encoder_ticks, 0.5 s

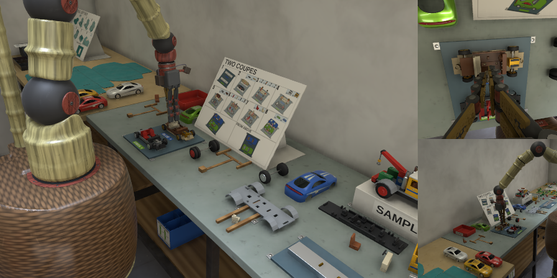R joints -31 13 37 90 -10 44 -142, 499 242 77, -1 -14 -99, 0 -99 14, 4. Torso joints 192. Base. Camera -147 -896 647, 52 72 -46, 81 -58 1
1698,2201,2474,3075,1935,2546,437,4,192,0,0,2048

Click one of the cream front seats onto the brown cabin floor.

1697,2205,2476,3073,1933,2540,439,0,192,0,0,2048
